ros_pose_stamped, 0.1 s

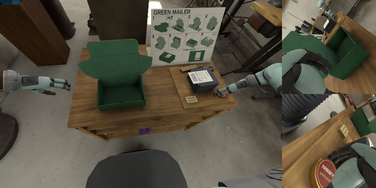R 434 -531 20, 17 0 -99, -3 100 0, 81, tips 12 -8 104, 18 86 105, 3 87 105. L 464 266 153, 21 -16 -96, -17 96 -20, 51, tips 12 -7 104, 18 -71 105, 4 -71 105. Base. Head -8 46. Camera 203 -12 536, 48 -10 -87, -13 -99 4
right_pose: {position: {x: 0.4344, y: -0.5315, z: 0.0202}, orientation: {x: -0.013, y: 0.996, z: 0.001, w: 0.086}}
right_gripper: {position: 0.0806}
right_thumb: {thumb_x: 0.0123, thumb_y: -0.0075, thumb_z: 0.1037}
right_index: {index_x: 0.0181, index_y: 0.0858, index_z: 0.1047}
right_middle: {middle_x: 0.0031, middle_y: 0.0868, middle_z: 0.1048}
left_pose: {position: {x: 0.4640, y: 0.2661, z: 0.1528}, orientation: {x: -0.097, y: 0.986, z: -0.093, w: 0.096}}
left_gripper: {position: 0.0509}
left_thumb: {thumb_x: 0.0124, thumb_y: -0.0074, thumb_z: 0.1044}
left_index: {index_x: 0.0179, index_y: -0.0709, index_z: 0.1050}
left_middle: {middle_x: 0.0036, middle_y: -0.0710, middle_z: 0.1052}
base: {forward: 0.0000, left: 0.0000, turn_left: 0.000}
head: {pan: -0.139, tilt: 0.802}

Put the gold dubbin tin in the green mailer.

right_pose: {position: {x: 0.4345, y: -0.5315, z: 0.0206}, orientation: {x: -0.014, y: 0.996, z: 0.001, w: 0.086}}
right_gripper: {position: 0.0674}
right_thumb: {thumb_x: 0.0123, thumb_y: 0.0003, thumb_z: 0.1047}
right_index: {index_x: 0.0181, index_y: 0.0790, index_z: 0.1057}
right_middle: {middle_x: 0.0031, middle_y: 0.0809, middle_z: 0.1058}
left_pose: {position: {x: 0.4642, y: 0.2662, z: 0.1527}, orientation: {x: -0.097, y: 0.986, z: -0.093, w: 0.096}}
left_gripper: {position: 0.0512}
left_thumb: {thumb_x: 0.0125, thumb_y: -0.0073, thumb_z: 0.1044}
left_index: {index_x: 0.0179, index_y: -0.0711, index_z: 0.1050}
left_middle: {middle_x: 0.0036, middle_y: -0.0713, middle_z: 0.1053}
base: {forward: 0.0001, left: 0.0000, turn_left: 0.000}
head: {pan: -0.136, tilt: 0.801}
